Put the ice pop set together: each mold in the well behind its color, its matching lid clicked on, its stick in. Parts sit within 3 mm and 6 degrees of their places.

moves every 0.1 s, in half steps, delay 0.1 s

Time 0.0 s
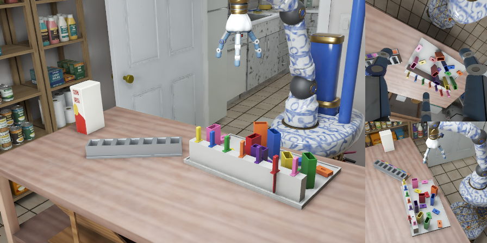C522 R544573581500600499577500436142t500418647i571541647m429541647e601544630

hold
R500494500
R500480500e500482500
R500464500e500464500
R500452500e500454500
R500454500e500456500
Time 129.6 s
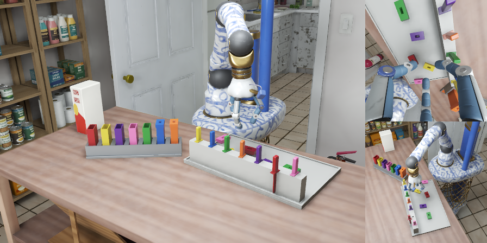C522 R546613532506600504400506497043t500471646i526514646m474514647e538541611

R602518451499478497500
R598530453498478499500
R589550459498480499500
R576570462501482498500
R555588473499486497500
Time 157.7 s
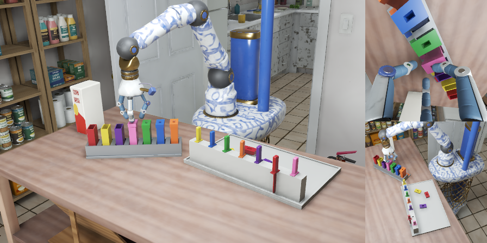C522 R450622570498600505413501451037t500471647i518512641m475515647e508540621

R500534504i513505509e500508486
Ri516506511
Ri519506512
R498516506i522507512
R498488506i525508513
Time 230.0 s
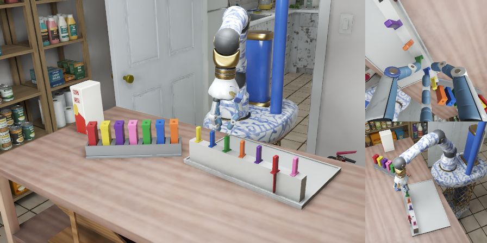C522 R528609516496600500401496516026t500479647i518510646m482510647e544545596

R562522477499486494500
R534526488499492497500
R512520496
R503508499
hold
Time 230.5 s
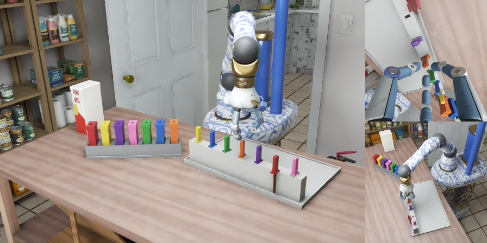C522 R539614512499600500400499507026t500479647i518510646m482511647e548548592

hold
hold
R499518502499498497500
R501534503
R501540503
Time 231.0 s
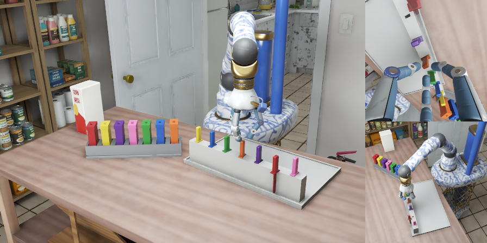C522 R539615512500600500400500506026t500479647i518510646m482511647e547548592

R501534503
R499520502
hold
R500500500
R500500500
Rt500504500i498499500m503498500
Rt500506500i496498500m505497500
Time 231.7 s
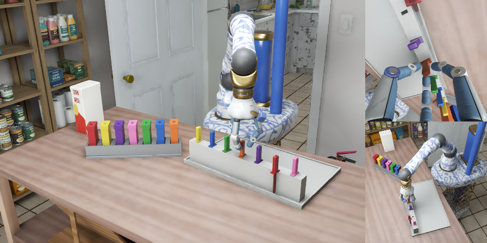C522 R540622512501600500400501506026t500479647i518510646m482511647e547549592

hold
Rt500506499i496498500m505497499
Rt500506499i496498500m505497499
Rt500501500i496498500m505497500
Ri500499500
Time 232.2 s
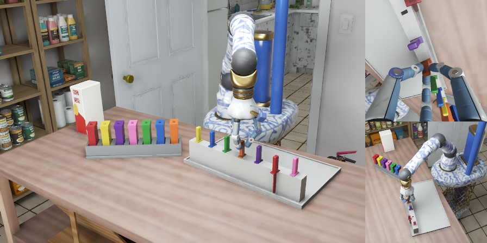C522 R540622512501600500400501506014t500486647i514508647m488507647e547549592

Rt500504498i495497498m504497498
Rt500510495i491495494m509495494
Ri490495494
Ri491495495
Ri492495496
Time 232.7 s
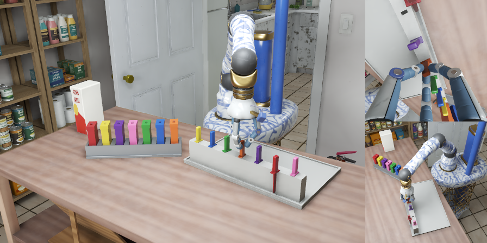C522 R540623512501600500400501506011t500486646i512507646m490506646e547549592

Rm508495495
Rm508494495
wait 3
R500476500
R500450500
R500430500
R500422500
R499416502t500509496i491494495m509493494
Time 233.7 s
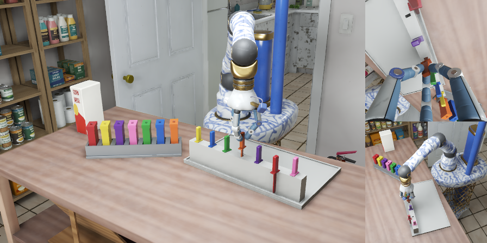C522 R540614512501600499400501506011t500487646i512507646m490506646e547548593

R494414506501498498500t500510495i489493494m510492493
R476416520501492498500t500511494i488493493m511492492
R453422537500486500500t500511495
R433440554500480500500m511492493
R422460564502474501500
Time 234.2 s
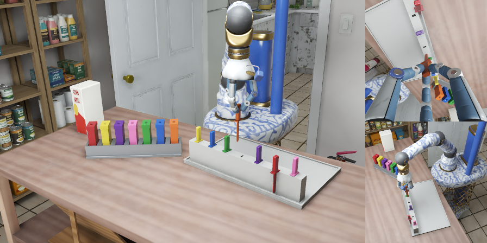C522 R535592516501600499400501501010t500487646i512507646m490506646e544546595

R414478569502472501500
R413488571502472501500
R412494572502474501500
R413496571502474501500
R413500571502472501500
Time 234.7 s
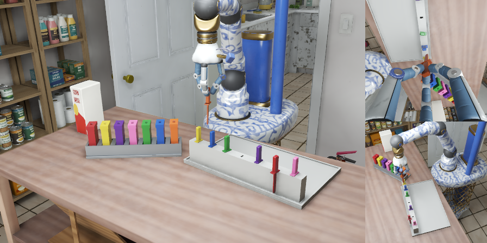C522 R513586534500600499403500477010t500487646i512507646m490506646e538537610

R413502571502472501500
R417506568502474501500
R425510564501476503500
R445518546501482503500
R466522528502490501500
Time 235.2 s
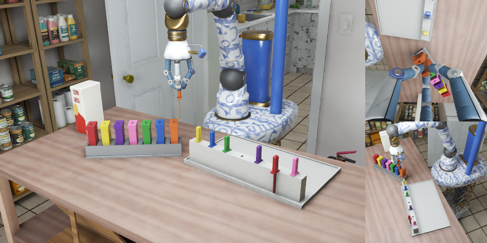C522 R491588551499600500411499454010t500487646i512507646m490506646e534533620

R485516512
hold
hold
hold
hold
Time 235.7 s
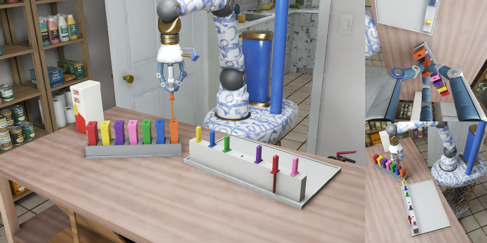C522 R487591555499600500413499451010t500487646i512507646m490506646e533533621

R499502513500498500500i490493494m511491493
R499506528499498497500
R500508538500498496500
R500508538500498496500
R502512527
